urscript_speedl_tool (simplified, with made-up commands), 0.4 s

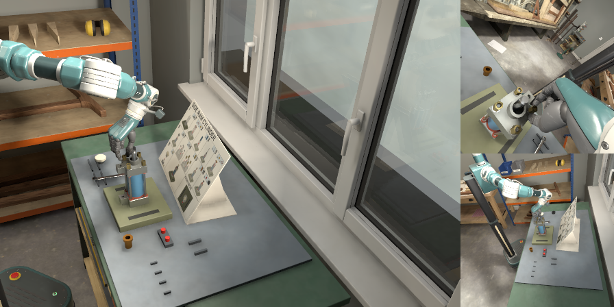R -314 914 1319, -4 100 -2, -68 -5 -73, 7, tips 15 32 124, 17 63 126, 6 45 69, -10 42 62, -21 41 56. Base. Camera 1920, 3 56 83, 100 -6 0

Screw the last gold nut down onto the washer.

speedl(in_tool([0.000, 0.000, 0.000, 0.00, 0.00, 0.00]), a=5)
rq_move(255)
set_thumb([-0.009, 0.024, -0.002])
set_index([0.012, -0.024, -0.005])
set_middle([0.000, 0.000, 0.000])
set_ring([0.000, 0.000, 0.000])
set_little([0.000, 0.000, 0.000])
set_base([0.000, 0.000, 0.000])
